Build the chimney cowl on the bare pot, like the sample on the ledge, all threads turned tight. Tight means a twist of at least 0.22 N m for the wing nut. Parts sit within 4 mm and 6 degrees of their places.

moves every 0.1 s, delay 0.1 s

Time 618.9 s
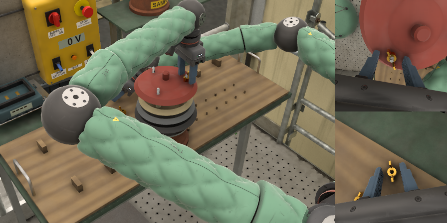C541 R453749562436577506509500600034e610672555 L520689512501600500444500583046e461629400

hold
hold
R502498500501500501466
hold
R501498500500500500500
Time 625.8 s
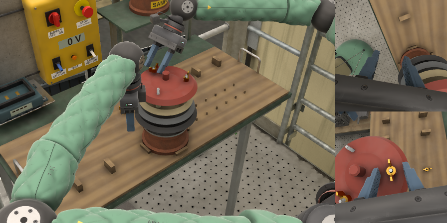C541 R493687521457576451425500566046e641660566 L479695466500600500489500599046e450645344

R502497500510500491500
R502497500512500490500
R502499501512500489500
R502500501512500489500
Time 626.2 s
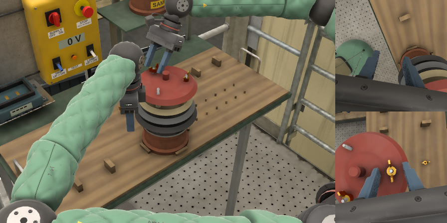C541 R493687521466586462425500566046e636651564 L479695466500600500489500599046e450646344

R503500501512500490500
R503500501512500490500
R503499501512500490500
R502499500512500490500
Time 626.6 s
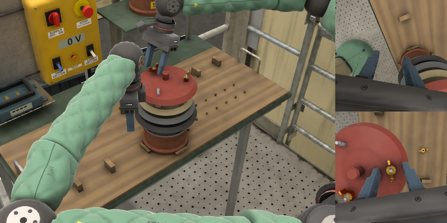C541 R493688522481595478425500566046e629641559 L479695466500600500489500599046e450645344

R502500500512500489500e473479482
R502499500513500489500
R502499501511500491500
hold
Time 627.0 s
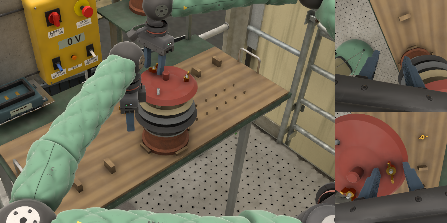C541 R493688522496600495425500566046e620630552 L479695466500600500489500599046e450645344

R503499501
hold
hold
hold
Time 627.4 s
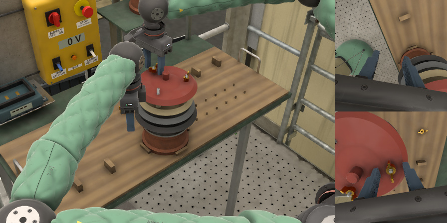C541 R494689523500600500425500566046e618628550 L479695466500600500489500599046e450645344

hold
R500498498
hold
hold
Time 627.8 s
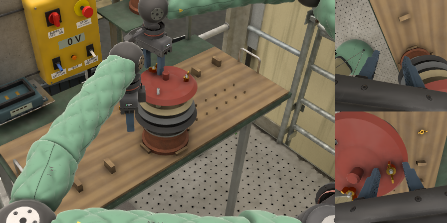C541 R493689522500600500425500566046e618628550 L479695466500600500489500599046e450645344

R502499499
hold
R500498499
R489495498
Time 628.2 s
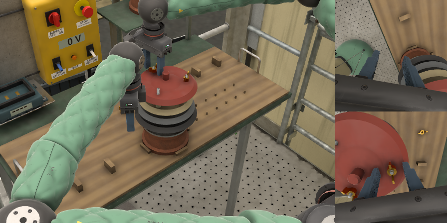C541 R494689522500600500425500566046e618628550 L479695466500600500489500599046e450645344

R477492496
R474493499500498500500
R481497507500497500500
R490498513500496500500
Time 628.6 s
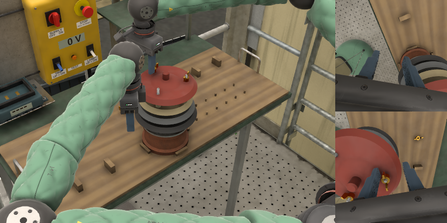C541 R485687521500600500424500565046e610629546 L479695466500600500489500599046e450645344

R497498515500496501500
R506498519501496501500
R514498522501495500500
R518498517500495500500
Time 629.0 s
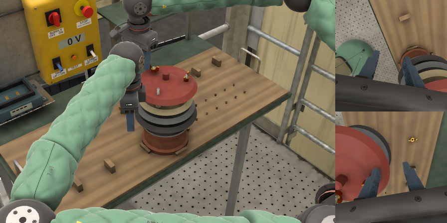C541 R483687527500600500420500560046e609631546 L479695466500600500489500599046e450645344

R518499509500495500500
R517499498500496500500
R517498490500496500500
R514498486500495500500
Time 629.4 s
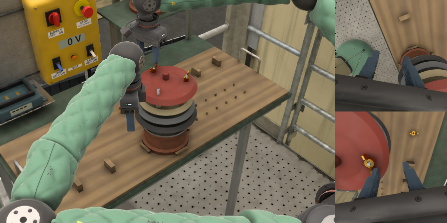C541 R490687531500600500416500555045e616631550 L479695466500600500489500599046e450645344

R508498484500495500500
R499498480500496500500e487501494
R490498474500496500500e478501489
R486498477500495500500e475504488
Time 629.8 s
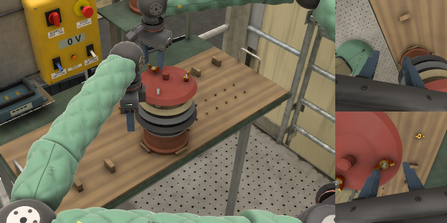C541 R492687525500600500413500549045e617630551 L479695466500600500489500599046e450645344

R485499486500495500500
R485498498500496500500
R485498505499496500500
R488498509499496501500
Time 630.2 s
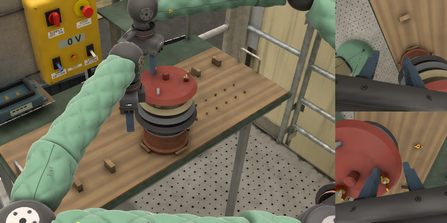C541 R486687519500600501410500543046e610630547 L479695466500600500489500599046e450645344

R492499512500496501500
R500499518501496500500
R508499524500495500500
R514498521500495500500
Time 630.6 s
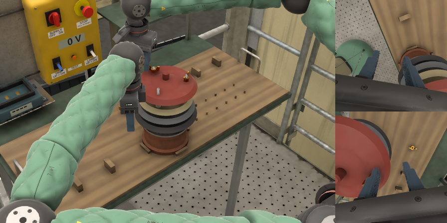C541 R482687524500600500407500537046e607632546 L479695466500600500489500599046e450645344

R516498513500496500500
R517498503501496500500
R519498496501495501500
R517498490500495500500
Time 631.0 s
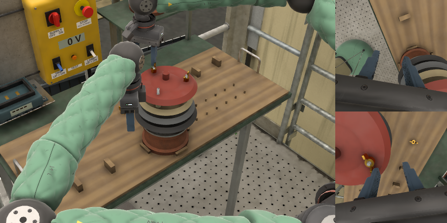C541 R486687530500600500405500532045e613633549 L479695466500600500489500599046e450645344

R512498487500496500500
R504499479500496500500e491501496
R497499472500495500500e484500492
R492499473499495499500
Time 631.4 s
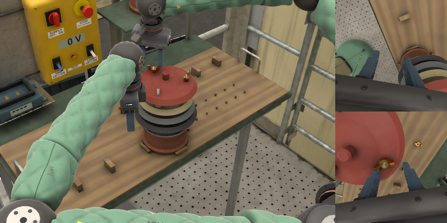C541 R492687525499600500403499525045e616632551 L479695466500600500489500599046e450645344

R489499483499496500500
R486499494500496500500
R484498500500496500500
R486498505500496500500
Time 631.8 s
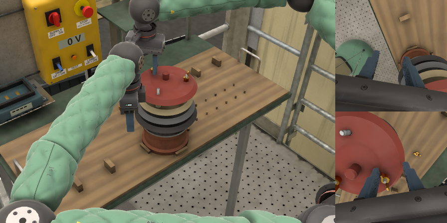C541 R487687517500600500402500518046e610632547 L479695466500600500489500599046e450645344

R489498509500495501500
R496498517500495501500
R502498526500496501500
R508498524500496500500
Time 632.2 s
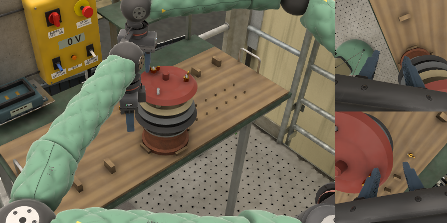C541 R482687521500600500401500511046e607633546 L479695466500600500489500599046e450645344

R512498516500496500500
R516499506500495500500
R519499500501495500500
R518498495501496500500
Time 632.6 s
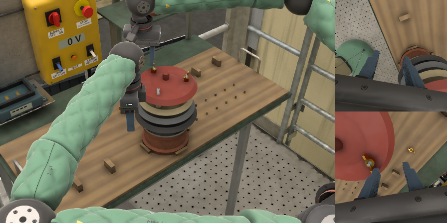C541 R485687528500600500400500505045e611634549 L479695466500600500489500599046e450645344

R515498490500496500500
R510498481500495500500
R505499472500495500500e490501495
R498499473500496500500e485500492
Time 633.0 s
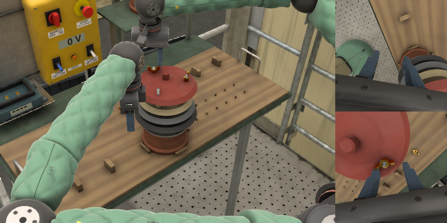C541 R491687524500600500400500499045e616634551 L479695466500600500489500599046e450645344

R494498480500496500500
R495498491499497500500
R499499497
hold
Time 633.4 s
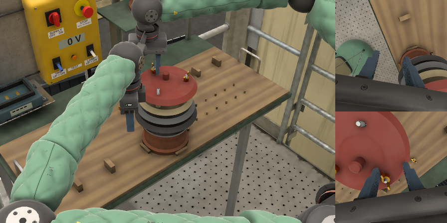C541 R489687516500600500400500493046e612633549 L479695466500600500489500599046e450645344

hold
hold
hold
hold
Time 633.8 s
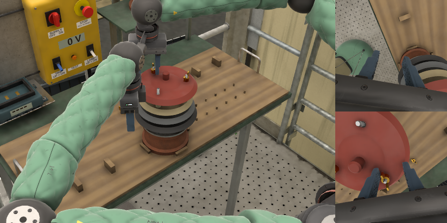C541 R489687516500600500400500493046e612633549 L479695466500600500489500599046e450645344

R502497500
hold
hold
hold
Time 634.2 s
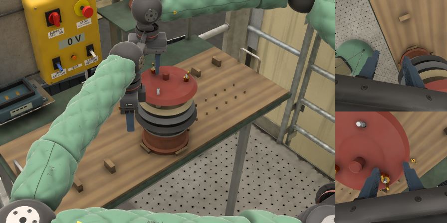C541 R489686516500600500400500493046e612633549 L479695466500600500489500599046e450645344

R493499499
R485499499
R483499503
R486499510
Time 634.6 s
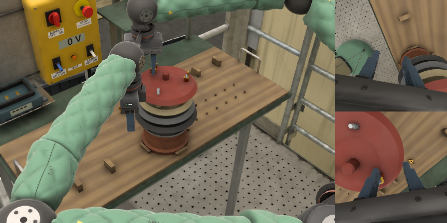C541 R485686516500600500400500493046e609633547 L479695466500600500489500599046e450645344

R493498519
R499498527
R505498525
R511499517
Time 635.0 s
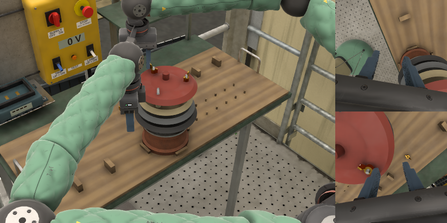C541 R482686524500600499400500493046e607635547 L479695466500600500489500599046e450645344

R516499508
R520498502501500500500
R519498497
R516498490
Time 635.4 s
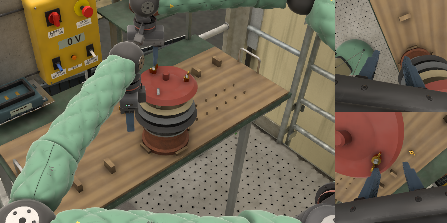C541 R487687527500600500400500493045e613635550 L479695466500600500489500599046e450645344

R511498480e497499498
R505498472
R498498475
R494499484
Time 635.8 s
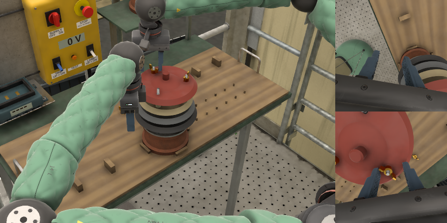C541 R491687520500600500400500493046e615633551 L479695466500600500489500599046e450645344

R501500497
R510501507
R513502515
R510503516
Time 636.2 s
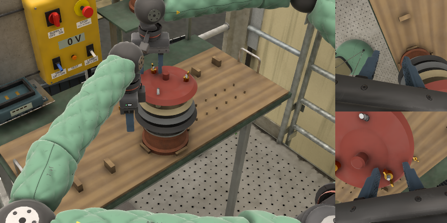C541 R491687518500600500400500493046e615633550 L479695466500600500489500599046e450645344

R505502509
hold
hold
R502498500500500500460
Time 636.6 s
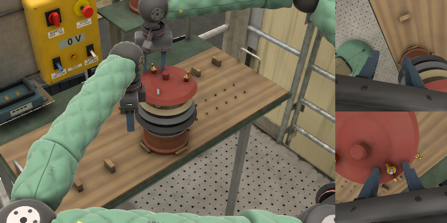C541 R493688522500600500400500493046e617634552 L479695466500600500489500599046e450645344

R502498500500500500460
R502499500500500500460
R502499500500500500460
hold
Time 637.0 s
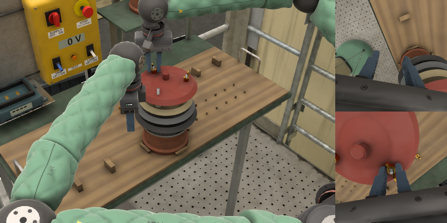C541 R493688522500600500400500493016e617634552 L479695466500600500489500599046e450645344

hold
R502499500500512500500
R502499500500533500500e494497496
R502499500500548500500
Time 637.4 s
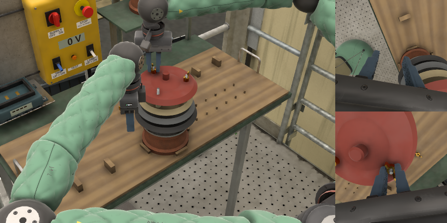C541 R493688522500600500400500506016e617634552 L479695466500600500489500599046e450645344

R502498500500553500500e494491494
R502498500500554500500
R502498500500554500500
R502498499500555500500e494488492
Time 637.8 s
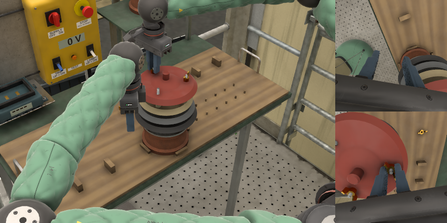C541 R493688522500600500432500574016e618629550 L479695466500600500489500599046e450645344

R502498499500555500500
R502498499500552500500
R502498499500548499500
R502498499500541499500
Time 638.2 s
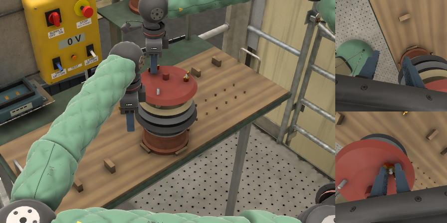C541 R493688522499600500502500600016e618623548 L479695466500600500489500599046e450645344

R502498499500533500500
R502498499500522500500
R502498499500512500500
hold
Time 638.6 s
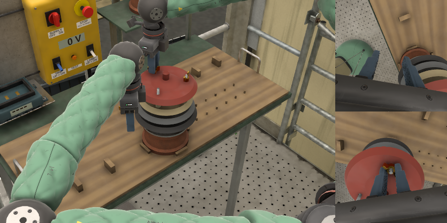C541 R493688522500600500539500592016e618619546 L479695466500600500489500599046e450645344

hold
R502498499500502500530
hold
hold
hold
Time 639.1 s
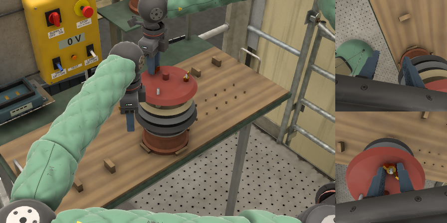C541 R494688522500600500543500591035e618619546 L479695466500600500489500599046e450645344

hold
hold
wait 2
R502499501
Re493503498
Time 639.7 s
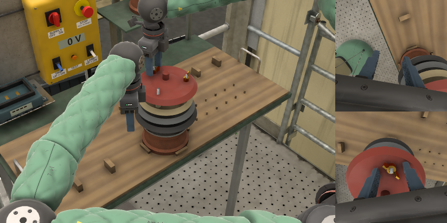C541 R494688522500600500543500590046e618619546 L479695466500600500489500599046e450645344

hold
hold
hold
R501489500 L498505511500503500500
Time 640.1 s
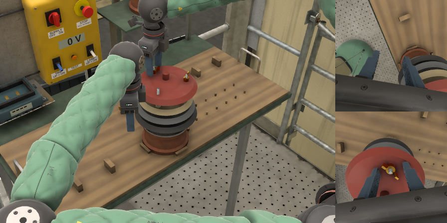C541 R494689522500600500543500590046e618618546 L479695466500600500489500599046e450645344

R502480500 L493511524500506500500
R503480503 L488516536500510500500
R506485508 L483518544500512500488
R511488519 L481520549500513500500
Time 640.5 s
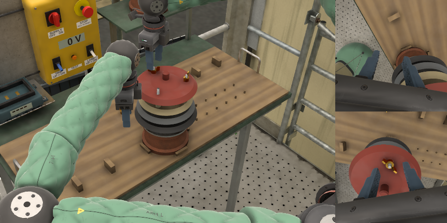C541 R494682523500600500543500590046e619616545 L475701478500600500500500600046e449647352

R516492531 L482519549501512501500e502508549
R520501538 L484520549501513501500e503510548
R522510540 L486519549501513501500e504513549
R522518539 L488521550501513500500e506512553
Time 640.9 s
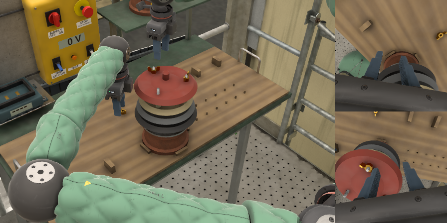C541 R499681534500600500543500590046e626617549 L467709496500600499516501599034e449650371

R520524536 L491523550501512500500
R520524535 L493525549501512501500
R519522532 L496526549501512501500
R516514525 L499529547500512501500e515521555
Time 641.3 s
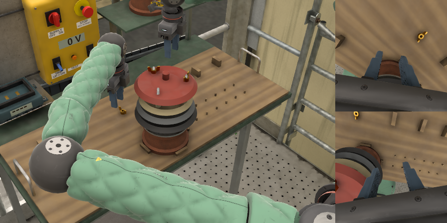C541 R509692553500600500543500590046e635624555 L462721520501600500536500593034e452655391

R511507517 L502531544500512501500e517521553
R506502508e497506501 L504536540501513501500e517524549
L504539532501512500500e516527541
L503535519501508500500
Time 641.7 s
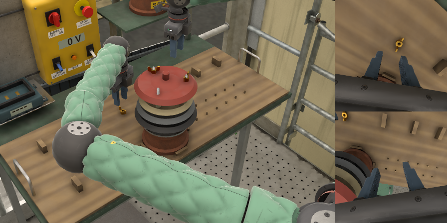C541 R512695559500600500543500590046e639626557 L463736538500600499553500585034e458662410

L502527508501505501500
L501514501
hold
hold
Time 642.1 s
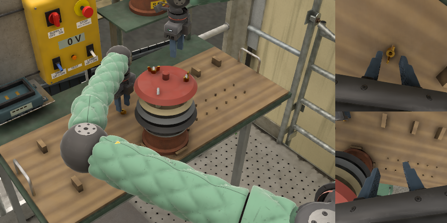C541 R512695559500600500543500590046e639626557 L463746542500600500558500581034e460669417

hold
L501498500
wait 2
R500499499 L500498499
hold
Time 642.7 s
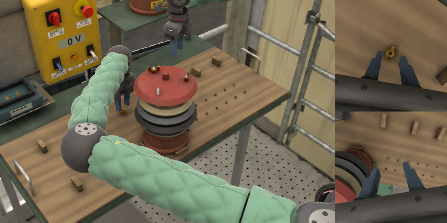C541 R512695559500600500543500590046e639626557 L463746542500600500558500581034e460669417

L500498499
hold
hold
L500506499500501500500
L500513499
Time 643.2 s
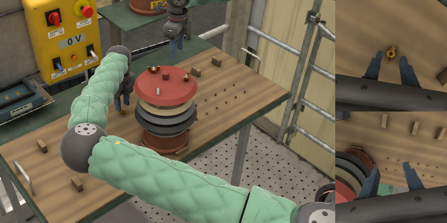C541 R512696559500600500543500590046e639626557 L463746542500600500558500581034e460669416

L500515499
L501511500
L501505500
L501500499500500500500
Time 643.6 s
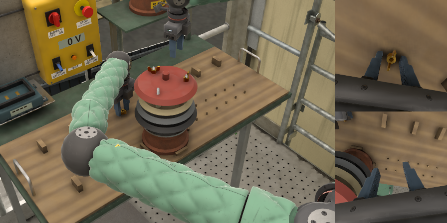C541 R512696559500600500543500590046e639626557 L463751542500600500559500581034e460673417

hold
L501498499500500500466
hold
hold
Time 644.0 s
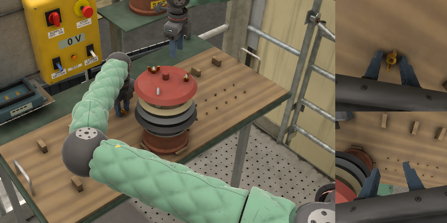C541 R512695559500600500543500590046e639626557 L463752542500600500559500581024e460673417

hold
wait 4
Re492507500 L501486499500498500500e504497508
L501471499500495500500e503490505
L501457497500491500500e502484502
